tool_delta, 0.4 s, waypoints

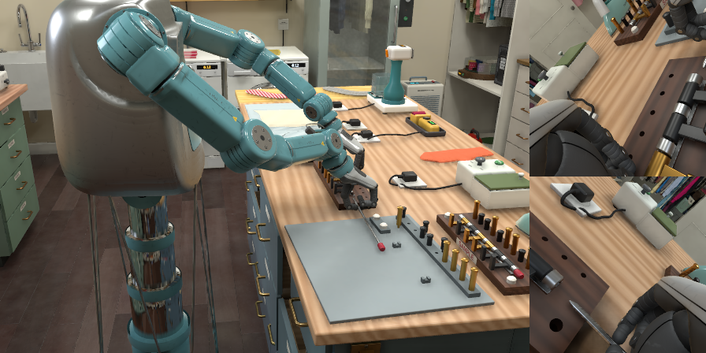R 248 619 1287, 0 100 0, 99 0 13, 0, tips 18 36 107, 19 54 108, 7 43 74. L 249 598 1497, 1 100 -1, -94 1 33, 0, tips 15 -42 124, 21 -51 125, 4 -50 124. Base. Camera 632, 0 37 93, 100 0 0

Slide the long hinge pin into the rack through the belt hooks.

R500501495500500500500t500503498i500496498m500500495 L498503510499500500500t501495499i500505498m500500500 B500500500
